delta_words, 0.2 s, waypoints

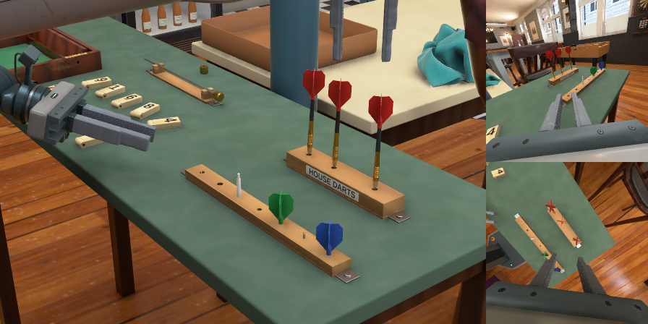R 151 333 1013, 0 100 0, 99 0 -16, 52. L -164 510 1139, 95 26 -16, -16 0 -99, 24. Base. Camera 1432, -1 44 90, 100 2 0

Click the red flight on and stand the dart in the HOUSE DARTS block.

done
